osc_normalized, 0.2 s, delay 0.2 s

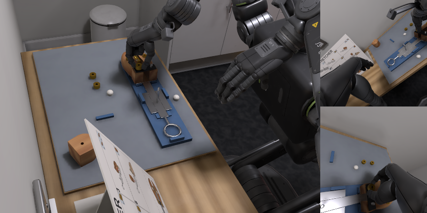R 479 -171 90, 0 3 -100, 87 -49 -1, 6, tips 15 32 124, 16 62 125, 7 45 63, -10 43 56, -22 41 51. L 310 106 208, 0 0 -100, -100 0 0, 96, tips 15 12 123, 21 -106 124, 4 -106 125, -13 -107 122, -28 -104 102. Camera 715 605 718, -27 -66 -70, -95 30 9

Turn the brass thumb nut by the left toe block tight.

[0.000, 0.000, 0.000, 0.000, -0.002, -0.015, 1.00, 0.000, 0.000, 0.000, 0.000, 0.000, 0.000, 0.000, 0.000, 0.000, 0.000, 0.000, 0.000, 0.000, 0.000, 0.000, 0.000, 0.000, 0.000, 0.000, 0.000, 0.000, -1.00, 0.000, 0.000, 0.000, 0.000, 0.000, 0.000, 0.000, 0.000, 0.000, 0.000, 0.000, 0.000, 0.000, 0.000, 0.000]
